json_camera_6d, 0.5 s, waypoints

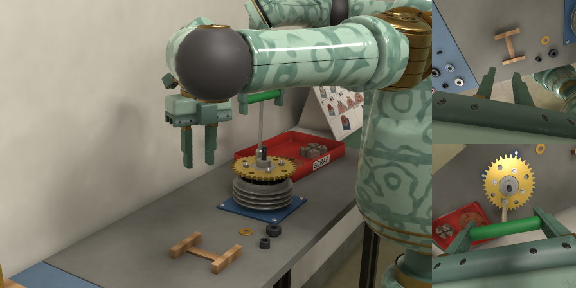R 106 -91 1297, 1 95 32, -77 21 -60, 104. L -31 28 1015, -1 95 32, 90 -13 42, 32. Base. Camera 1402, 0 -95 -32
{"right": {"position": [0.106, -0.091, 1.297], "rotation": [0.639, 0.244, -0.730, -0.769, 0.215, -0.602], "gripper": 0.104}, "left": {"position": [-0.031, 0.028, 1.015], "rotation": [-0.440, -0.287, 0.851, 0.898, -0.135, 0.419], "gripper": 0.032}, "base": [0.000, 0.000, 0.000]}

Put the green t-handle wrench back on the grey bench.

{"right": {"position": [0.106, -0.114, 1.290], "rotation": [0.641, 0.242, -0.728, -0.767, 0.212, -0.606], "gripper": 0.093}, "left": {"position": [-0.030, 0.024, 1.018], "rotation": [-0.486, -0.282, 0.827, 0.874, -0.168, 0.456], "gripper": 0.032}, "base": [0.000, 0.000, 0.000]}
